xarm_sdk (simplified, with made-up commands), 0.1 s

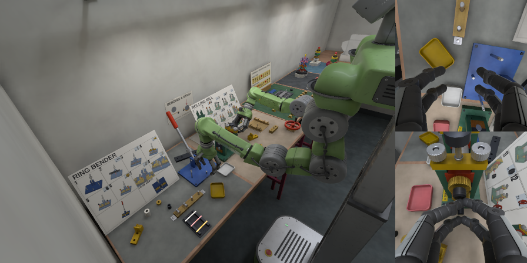R 573 -82 92, -2 68 -73, 100 2 -1, 0, tips 17 -1 145, 18 9 147, -18 5 146, -18 -5 146. L 481 298 110, 0 0 -100, 99 13 0, 54, tips 19 34 147, 18 -35 146, -18 -34 146, -18 34 147. Base. Camera -23 800 841, 61 -55 -58, -70 -71 -7
right.set_servo_cartesian([573.4, -82.3, 92.2, -179.6, -42.8, 91.0])
right.set_gripper_position(0)
right.move_thumb(17.1, -1.4, 145.0)
right.move_index(18.4, 9.2, 147.0)
right.move_middle(-18.4, 5.4, 146.1)
right.move_ring(-18.4, -5.3, 146.0)
left.set_servo_cartesian([480.7, 298.4, 110.3, -179.8, -0.3, 97.6])
left.set_gripper_position(362)
left.move_thumb(18.5, 34.4, 146.7)
left.move_index(18.4, -35.3, 146.4)
left.move_middle(-18.4, -34.2, 146.1)
left.move_ring(-18.4, 34.5, 146.6)
base.move(0.0, 0.0, 0.0)

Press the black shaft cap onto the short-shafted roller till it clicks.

right.set_servo_cartesian([572.3, -66.8, 92.2, -179.8, -43.0, 91.4])
right.move_thumb(19.1, 28.6, 122.0)
right.move_index(18.4, -38.8, 107.1)
right.move_middle(-18.4, -39.5, 108.1)
right.move_ring(-18.4, 38.7, 108.0)
left.set_servo_cartesian([480.0, 299.1, 110.4, -179.9, -0.1, 97.6])
left.set_gripper_position(364)
left.move_thumb(18.5, 34.3, 146.7)
left.move_index(18.4, -35.9, 146.4)
left.move_middle(-18.4, -34.5, 146.1)
left.move_ring(-18.4, 34.6, 146.7)
base.move(0.0, -0.1, 0.0)
